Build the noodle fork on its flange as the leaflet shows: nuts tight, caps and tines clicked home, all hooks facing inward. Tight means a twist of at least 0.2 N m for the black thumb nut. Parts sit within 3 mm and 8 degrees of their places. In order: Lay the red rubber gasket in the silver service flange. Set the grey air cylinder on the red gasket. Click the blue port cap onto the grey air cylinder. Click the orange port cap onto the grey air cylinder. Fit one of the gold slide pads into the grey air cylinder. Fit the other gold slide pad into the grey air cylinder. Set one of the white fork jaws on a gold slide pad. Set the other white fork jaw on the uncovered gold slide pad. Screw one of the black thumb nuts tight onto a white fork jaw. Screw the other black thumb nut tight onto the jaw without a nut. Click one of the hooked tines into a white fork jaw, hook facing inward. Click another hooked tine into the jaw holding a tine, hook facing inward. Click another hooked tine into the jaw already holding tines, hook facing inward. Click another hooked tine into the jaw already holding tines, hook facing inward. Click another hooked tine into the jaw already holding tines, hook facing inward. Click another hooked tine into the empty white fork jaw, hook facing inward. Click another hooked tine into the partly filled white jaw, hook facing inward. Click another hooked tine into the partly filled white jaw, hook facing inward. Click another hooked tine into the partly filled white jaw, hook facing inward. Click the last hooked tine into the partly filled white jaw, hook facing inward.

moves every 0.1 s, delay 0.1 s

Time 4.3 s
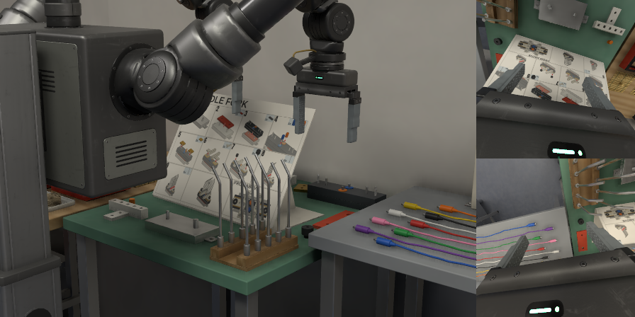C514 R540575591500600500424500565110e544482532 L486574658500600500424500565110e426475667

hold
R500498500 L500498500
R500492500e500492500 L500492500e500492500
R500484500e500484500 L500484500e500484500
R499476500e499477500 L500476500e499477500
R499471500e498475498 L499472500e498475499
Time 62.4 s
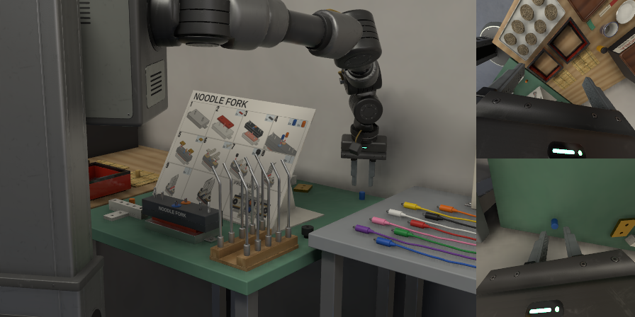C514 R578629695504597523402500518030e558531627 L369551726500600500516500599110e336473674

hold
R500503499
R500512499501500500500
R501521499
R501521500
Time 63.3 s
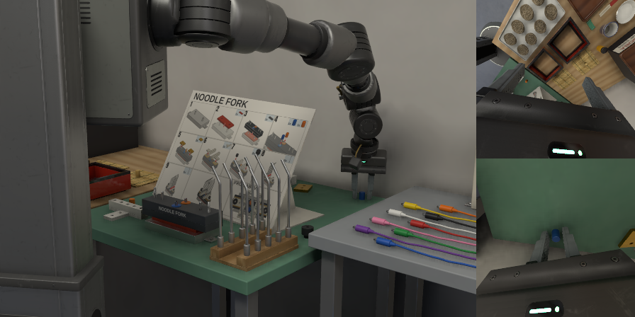C514 R578638695504597524402500518015e555538629 L369552726500600500516500599110e336473674

hold
hold
hold
hold
R500491500
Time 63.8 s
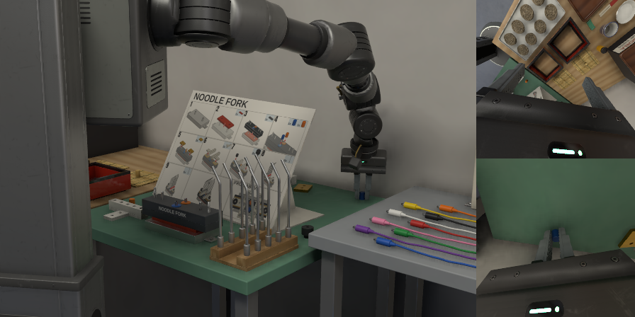C514 R578638695504597524402500518014e555538629 L369551726500600500516500599110e336473674

R498483499500499500500
R492479497500495500500e512480492
R485481494500491500500
R475479492500486500500
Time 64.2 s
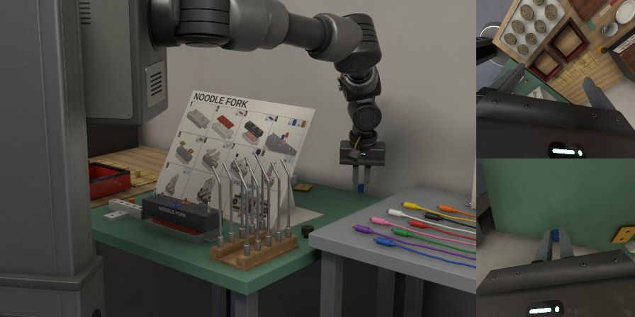C514 R575631694503597524401500512014e559531626 L369552726500600500516500599110e336473674

R467475489500481500500
R464473489500479501500
R465473488499479501500
R472479491499483500500
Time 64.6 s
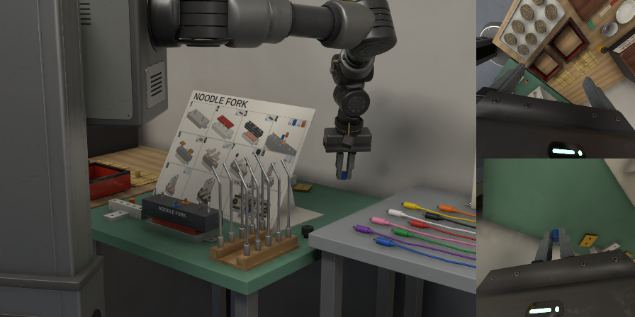C514 R561620690496597524401500485014e565523619 L369551726500600500516500599110e336473674

R480485494500488500500
R490493497500494501500
R496497499
hold
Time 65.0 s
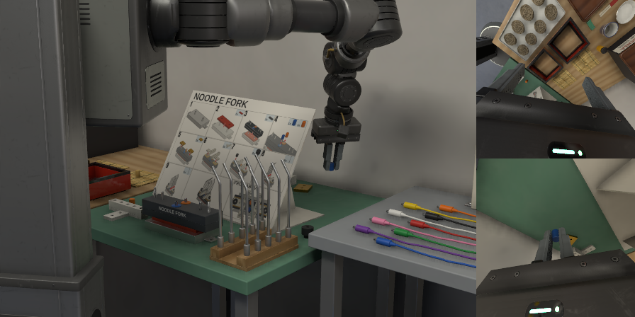C514 R556616688493597524403500474014e566520617 L369551726500600500516500599110e336473674

hold
hold
B500500496
B500500484
B500500467
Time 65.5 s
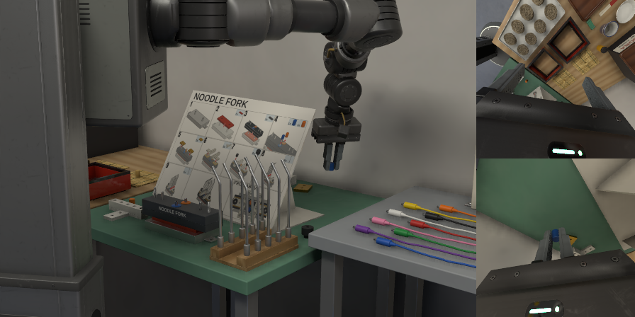C514 R557616686494597524403500475014e567520615 L371552727500600500518500598110e338473675

R503501498 L503499500 B500500450
L505499499 B499500438
R503501497 B499500432
B499500430
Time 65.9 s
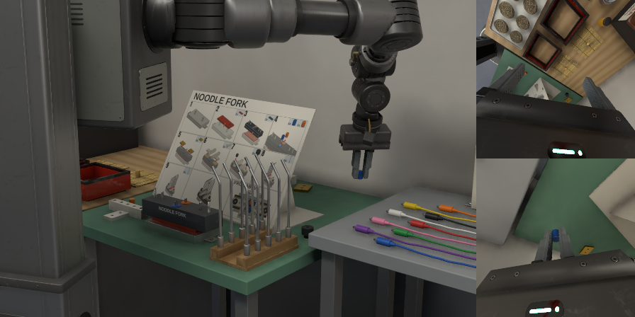C514 R577617660498597524400500492014e573520589 L400552732500600500534500594110e357473687

B500500433
B500500443
B500500456
R499500502 B500500470
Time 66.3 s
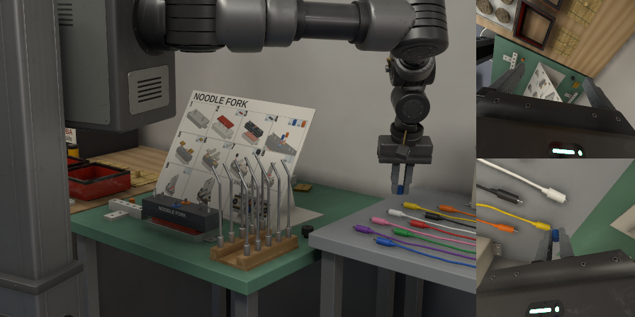C514 R591617631502597525400500509014e575520561 L429551732500600500549500587110e379473695

L498500501
R498499503 L496500501
hold
hold
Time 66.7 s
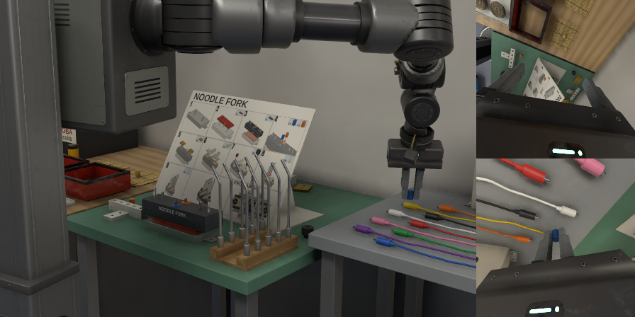C514 R592617628502597524401500511014e575520559 L431551732500600500551500586110e382473696

hold
hold
hold
L500500500
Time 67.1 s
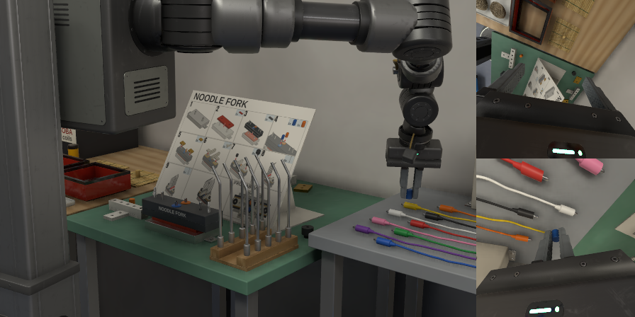C514 R592617628502597525401500511014e575520559 L432551732500600500551500586110e381473696

hold
hold
R499498500
R495491500500497500500
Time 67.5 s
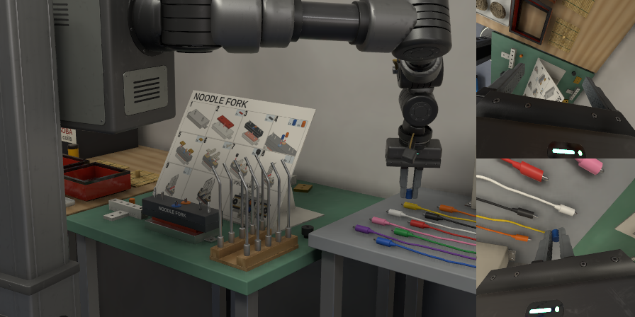C514 R591616629502597524401500511014e575520559 L431552732500600500551500586110e381473696

R489483500500493500500
R477482501500487500500
R467486501500482500500
R459492502500478500500
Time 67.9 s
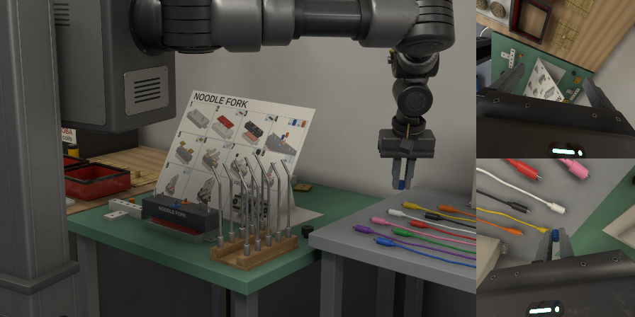C514 R583610629499597525400500495014e575517556 L431551732500600500551500586110e381473696

R453495502500474500500
R443497503500468500500e499493509 Le500500500
R435496503500464501500
R431496502499462501500
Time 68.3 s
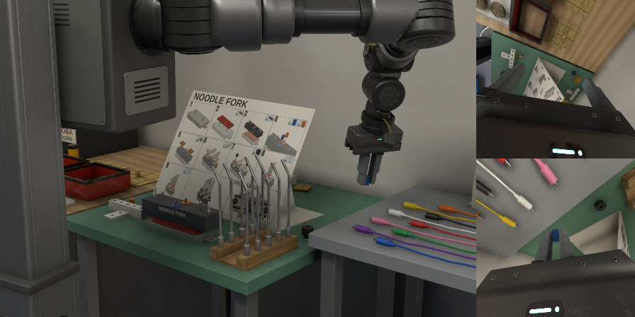C514 R561609630489597522411500454014e575514559 L432551732500600500551500586110e381473696

R429496502499460500500
R429496502500460500500
R431496502500461501500e491494538
R431496501500461501500e486492545
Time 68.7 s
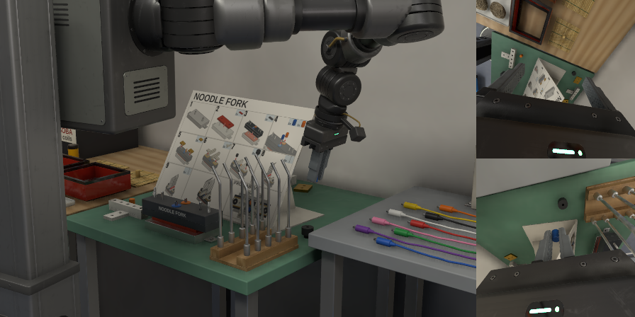C514 R533607630479597513449500414014e572513572 L431552732500600500551500586110e381473696

R431495501500461500500
R430496501500460500500
R430496501499460500500
R431496501499461500500
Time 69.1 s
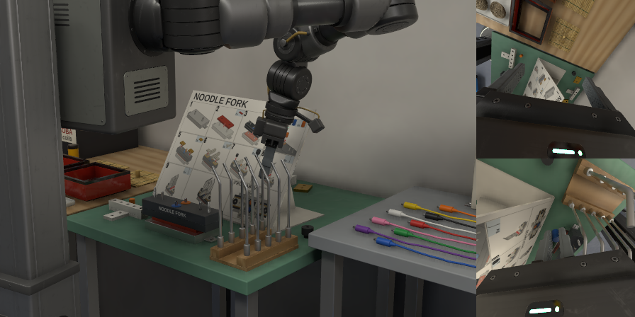C514 R505605631476597499503500400014e562511594 L431551732500600500551500586110e381473696

R434495501500462500500e457494559
R436496501500463500500e451494557
R441497501500466500500e448495551
R448501501500470500500e450499543
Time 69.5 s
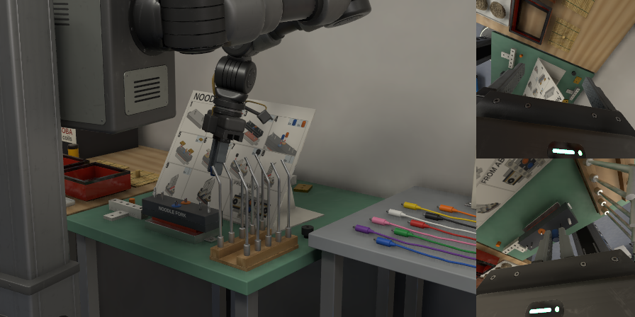C514 R479604631480597487553499415014e543509617 L431552732500600500551500586110e381473696

R458506501500475501500
R469518500500481501500
R480527500501487500500
R490528500501493500500
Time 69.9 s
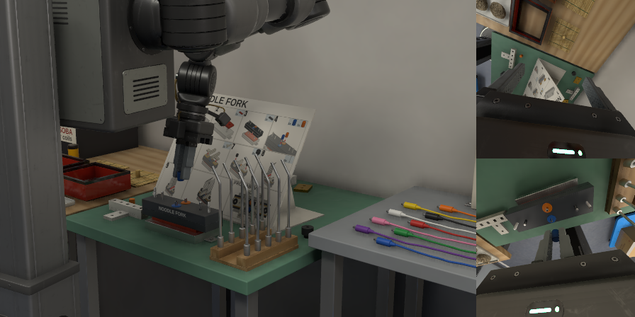C514 R465610631484597482575500434014e528514628 L431552732500600500551500586110e381473696

R496523500
R499514500
hold
hold
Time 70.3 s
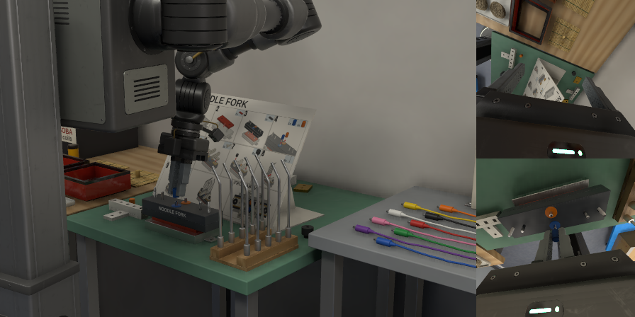C514 R464617631484597482576500435014e526519629 L431552732500600500551500586110e381473696

hold
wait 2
R501501500
R501502500
R500503500
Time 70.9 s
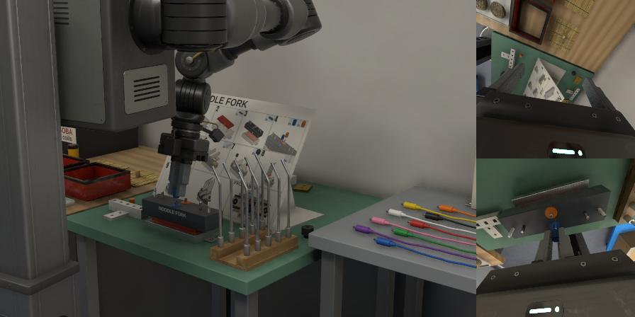C514 R464617631484597482576500435014e526519629 L431552732500600500551500586110e381473696

R500504500
R500505500
R500505500
R500505500
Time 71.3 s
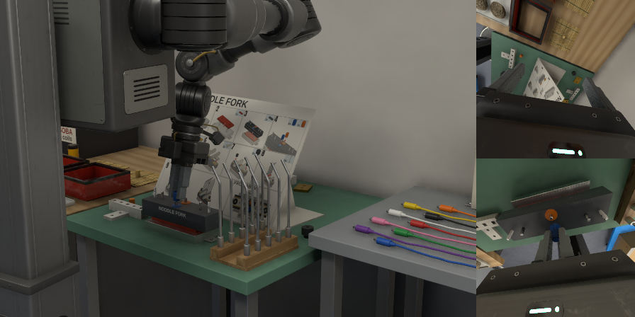C514 R464619631484597482576500435014e526521629 L431552732500600500551500586110e381473696

R500505499
R500506499
R500506500
R500505500
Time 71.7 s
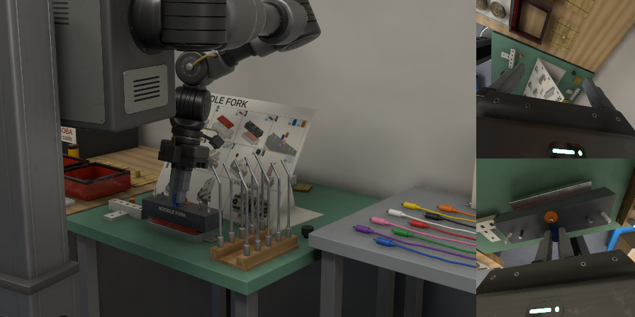C514 R464621631484597482576500435014e526523629 L431551732500600500551500586110e381473696

R500505500
R500507500
R500509500
R500500500
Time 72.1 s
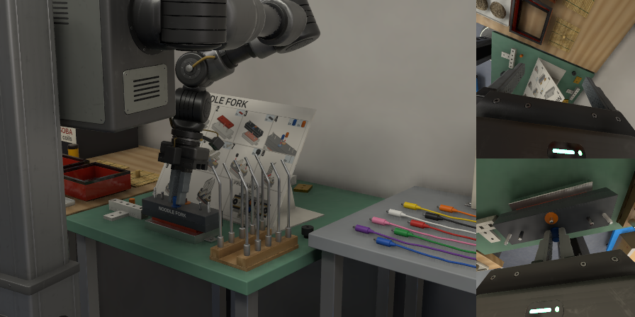C514 R464621631484597482576500435014e526523629 L431551732500600500551500586110e381473696

hold
hold
hold
hold
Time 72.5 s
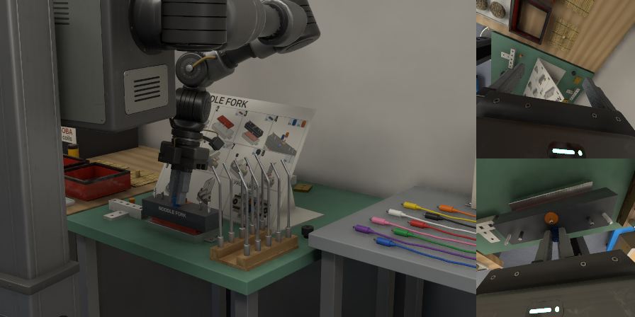C514 R464621631484597482576500435014e526523629 L431552732500600500551500586110e381473696

hold
R500500500500500500514
hold
hold
hold
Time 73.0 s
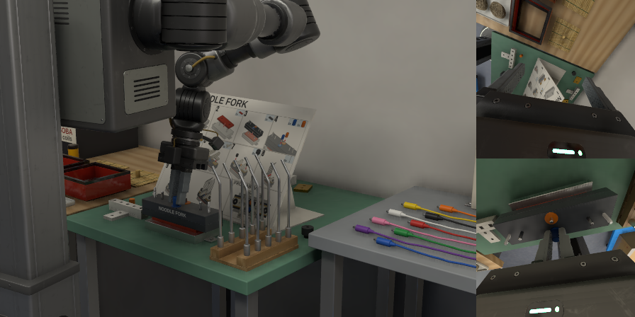C514 R464621631485597482576500435014e526523629 L431551732500600500551500586110e381473696

hold
hold
L500500500500500500460
R500492500 L500507495500503500460
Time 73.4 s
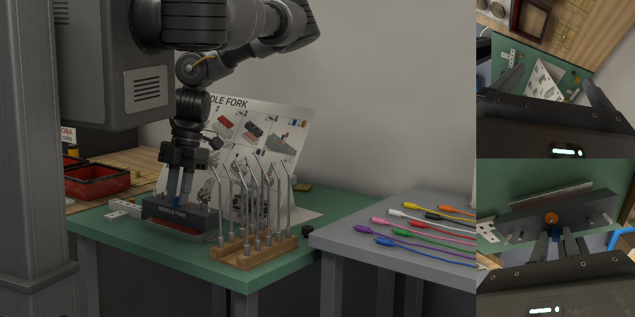C514 R464621631484597482576500435028e526523629 L431551732500600500551500586110e381473696

R501482499 L500515489500507500460
R504472499 L500527482500512500500
R509467498501500499500 L499535477500516500460
R523466495502500498500 L499545471500520500460
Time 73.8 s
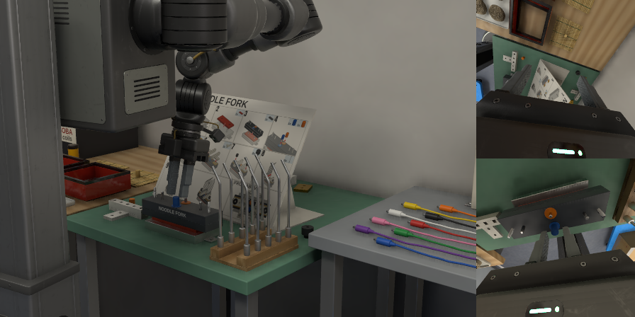C514 R465613631485597482576500435028e528515628 L431559727500600500561500579073e378477698

R536467490502500498500 L500549467500522500464
R546469487502500498500e536466472 L501552465500523500500e498521508
R550469487502500498500 L501553464500524500500
R552470486502500497500 L501552464499524500500
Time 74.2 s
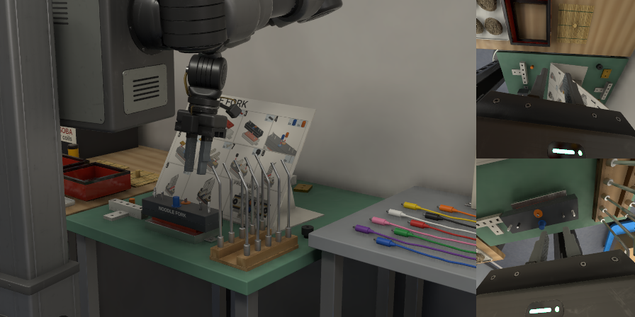C514 R480600627487598486576500435028e542502617 L431580714500600501582500557030e377486702

R554469486502500497500 L500552465499524500500
R556467485503500497500 L499553466500524500500
R558466485503500497500e535471443 L499553465500524499500
R559466484503500497500e529471440 L500553464500524499500e513542505
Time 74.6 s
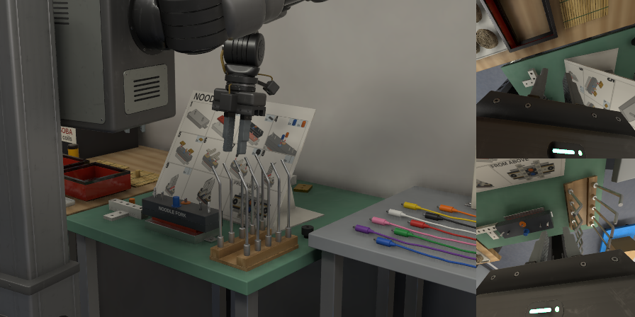C514 R502587622491599490576500435028e557490597 L431601700499600500597500526030e382499704

R559466484502499497500e524475440 L500550466500523500500e514544503
R559466484502500497500e521481439 L500547469500521500500e514542500
R560465485503500497500e514480440 L500541473500518500500e509541500
R559466485503500497500e507477444 L500530480500514500500e505534498
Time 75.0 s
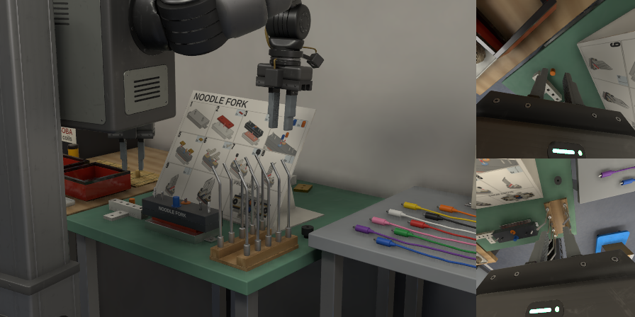C514 R526573615495600494576500435028e566481571 L432621686500600500600500494030e387517705

R558466485503500497500e503481448 L500521485500510500500e504523498
R554467486502500497500e500485456 L499512492500506499500e503511498
R548472487502500497500e497486466 L499505497
R538478491e496487476 L500500500500500500500
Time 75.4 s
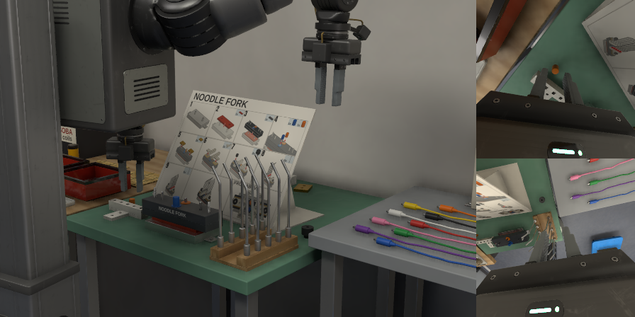C514 R549560609498600498576501435028e567475552 L431629681500600500598500482030e388523704

R527484494501500498500
R515491497
hold
hold
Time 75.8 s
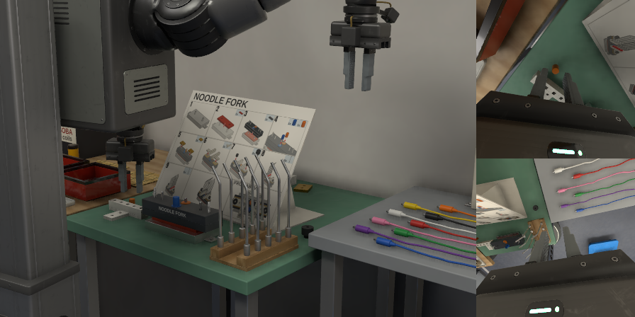C514 R559554607499600500576500435028e566473548 L432629681500600500598500482030e389523704

hold
L499511500
L499520499
L499523499
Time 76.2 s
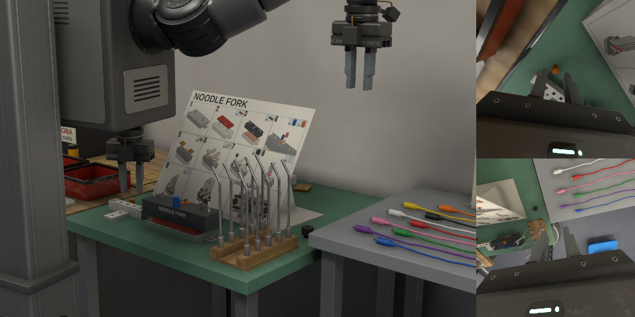C514 R558554607500600500576500435028e566473548 L431632681500600500598500482030e389526704

L500517500500500499477
L500510500
L500504500
hold
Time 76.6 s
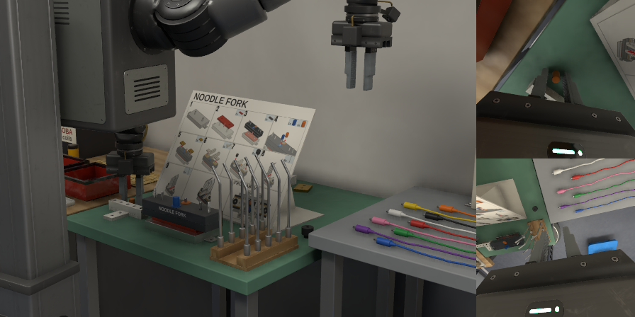C514 R559554607500600499576500435028e566473548 L431638681500600500598500482015e389530703

hold
hold
hold
hold
R500500500 L500489500
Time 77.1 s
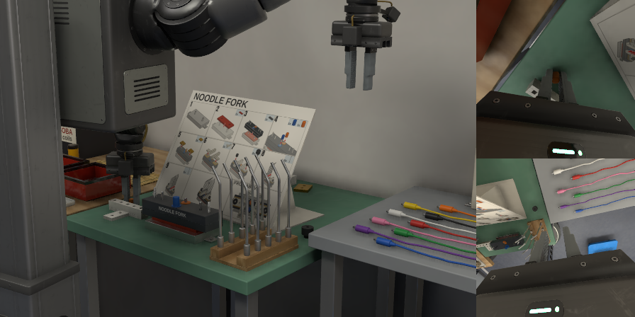C514 R559554607500600499576500435028e566473548 L431638681500600500598500482013e389530703

L501476499
L507465492500503500500
L514462482500506501500
L524468471500510501500e534475493
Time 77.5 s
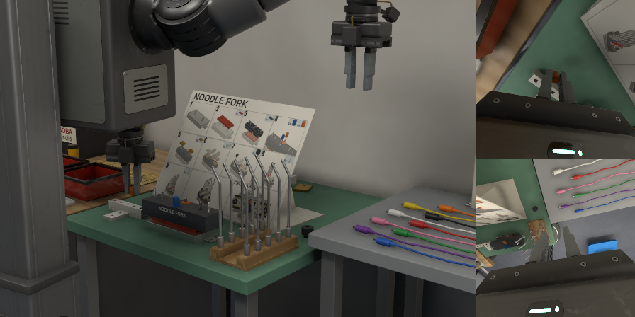C514 R558554607500600499576500435028e566473548 L434626678501600500598499478013e391521704

L532478464500512501500
L536487458500514500500
L537491456500515500500
L539494454500516500500
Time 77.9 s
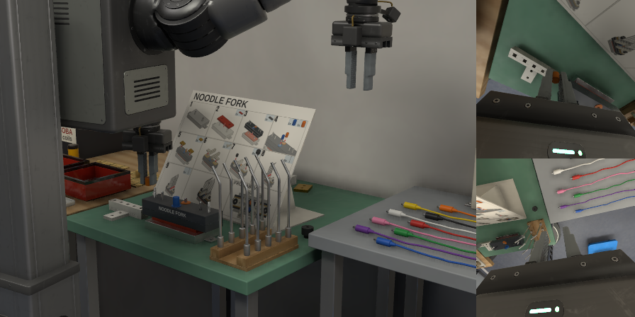C514 R559554607500600499576500435028e566473548 L448619662500600500592500460013e410517697

L542495452499517500500
L539496453500516500500e551498465
L535496457500514500500
L527497468500511499500
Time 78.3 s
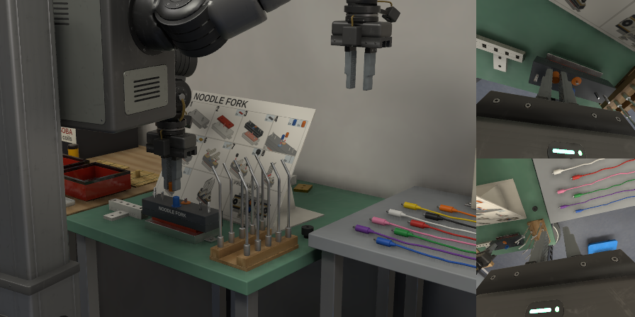C514 R559554607500600499576500435028e566473548 L464617643500600500581501441013e431517684

L518498479499507499500
L509499489500504499500
hold
L500500500500500500500
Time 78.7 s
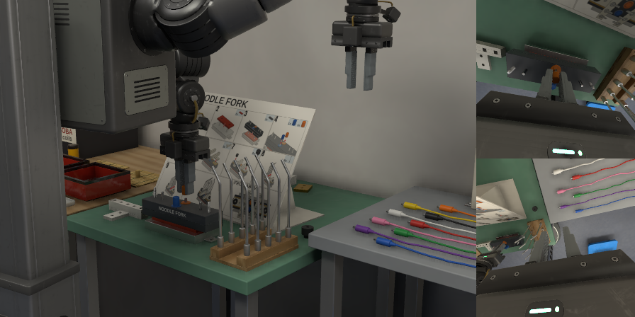C514 R559554607500600499576500435028e566473548 L469617637500600500576500435013e436517679

hold
hold
hold
L500502500
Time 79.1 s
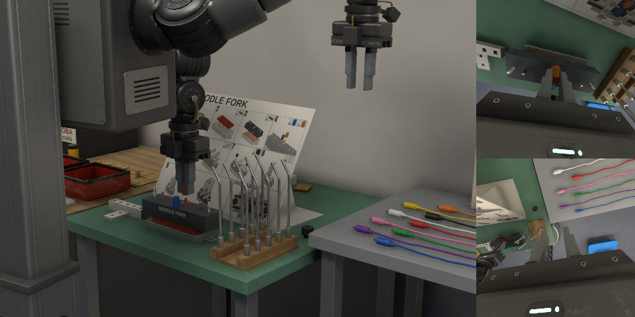C514 R559554607500600499576500435028e566473548 L469617637500600500576500436013e436517679

L500503500
L500504500500501500500
L500504500
L500505500
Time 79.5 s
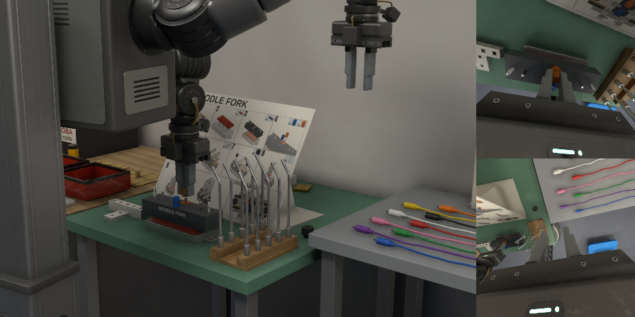C514 R559554607500600499576500435028e566473548 L469618637500600500576500435013e436518679

L500505500
L500505500
L500505500
L500505500
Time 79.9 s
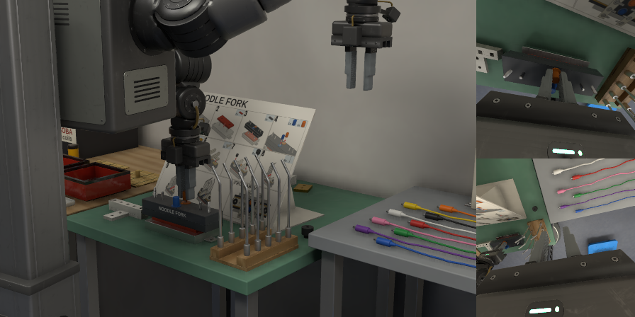C514 R559554607500600499576500435028e566473548 L469620637500600500576500435013e437520678

L500505500
L500506500
L500507500
L500509500
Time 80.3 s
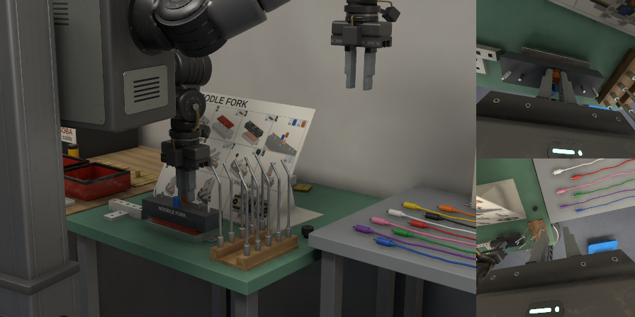C514 R558554607500600500576500435028e566473548 L469621637500600500576500435013e437521678

L501500501
L500500500
hold
hold
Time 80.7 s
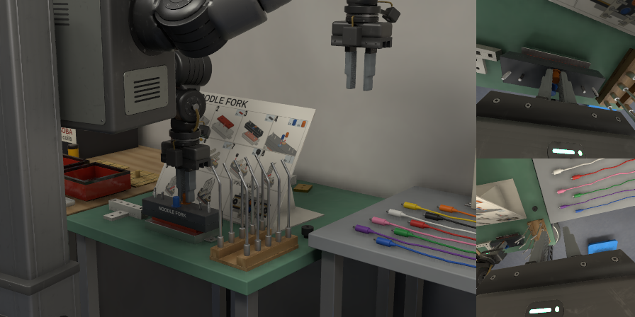C514 R559554607500600499576500435028e566473548 L469621637500600500576500435013e437521678

hold
hold
L500500500500500500515
hold
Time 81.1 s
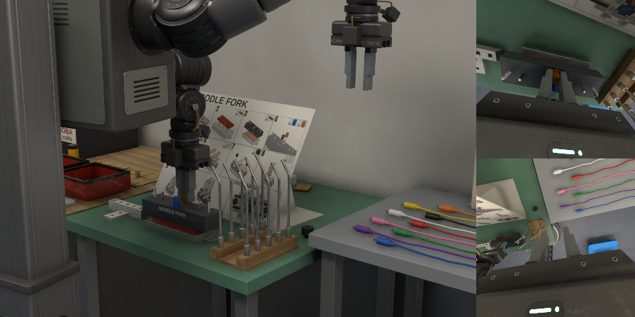C514 R559554607500600499576500435028e566473548 L469621637500600500576500435013e436521678

hold
hold
hold
L500494500
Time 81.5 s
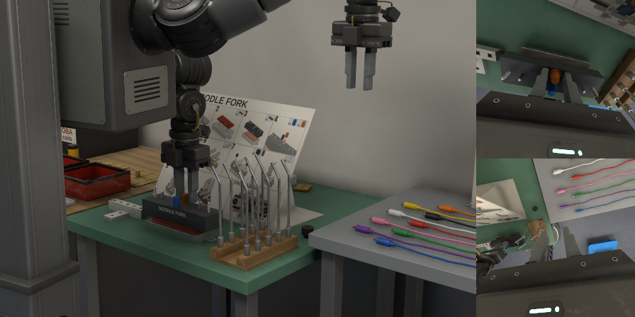C514 R559554607500600499576500435028e566473548 L469621637500600500576500435028e436521678

L500484500
L498476504500499500500
L495472511500497500526
L490477524501494500500
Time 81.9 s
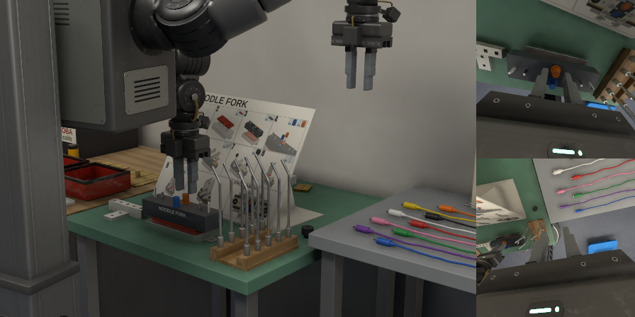C514 R559554607500600500576500435028e566473548 L468613639500600500577500436028e435515681

L485487536502491499500
L481496543502490499500
L480500546502489499500
L479501547502489499500
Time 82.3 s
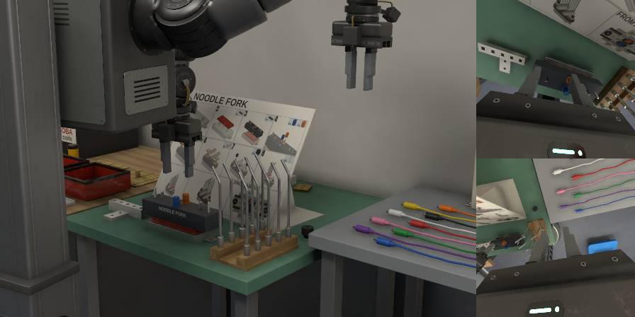C514 R559554607500600499576500435028e566473548 L461610655501600503585500447054e422511690

L479501549502488499500e463496522
L477501554503487499500e461494521
L475501559504485499500e458494520
L473502562504485498500
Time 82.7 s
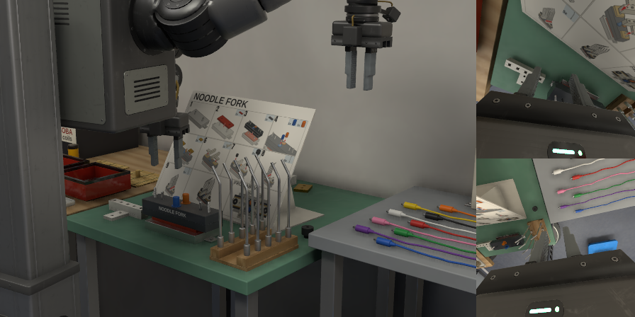C514 R559554607500600500576500435028e566473548 L452610677502600507593500464054e406509699

L472503564503484499500
L472502564503484499500
L471502565504484499500
L471501565505485500500
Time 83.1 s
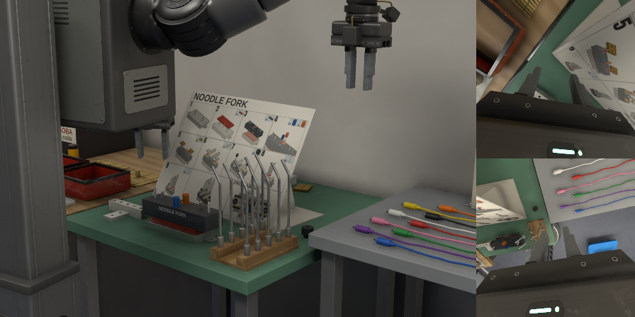C514 R559554607500600499576500435028e566473548 L441611703502599512599500486054e389510704

L472501564504485500500e477498504
L472502565504484500500
L472502564504484500500
L472501564504484500500
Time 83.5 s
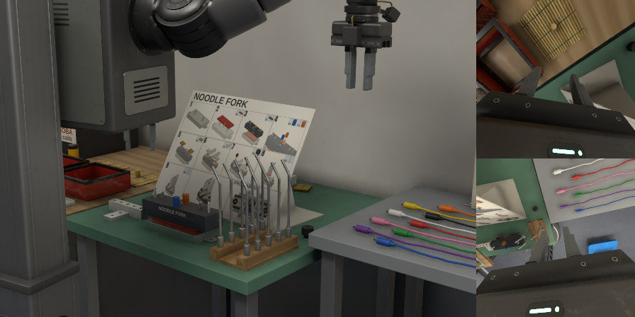C514 R559554607500600500576500435028e566473548 L429612729498599517600500508054e380510706

L472501564504484500500
L473501560504485501500
L476501554504487501500
L482501543504490501500
